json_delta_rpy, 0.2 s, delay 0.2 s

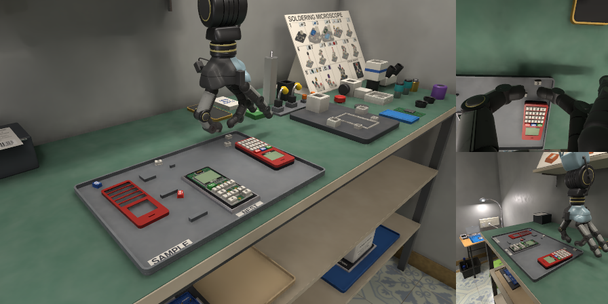R 527 -569 37, -1 -3 -100, -38 -93 3, 20, tips 0 -24 158, 30 124 157, 0 19 160, -30 124 157. Camera 170 102 345, 41 -80 -44, -89 -46 0

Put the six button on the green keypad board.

{"arm": {"position": {"x": -1.6, "y": -4.4, "z": -2.6}, "rotation": {"roll": -0.1, "pitch": 0.2, "yaw": 0.0}, "grip": 0.10, "thumb": {"thumb_x": 0.0, "thumb_y": -1.0, "thumb_z": -0.4}, "index": {"index_x": 0.0, "index_y": -0.5, "index_z": 1.0}, "middle": {"middle_x": 0.0, "middle_y": -1.2, "middle_z": -0.5}, "ring": {"ring_x": 0.0, "ring_y": -1.3, "ring_z": 0.2}}}
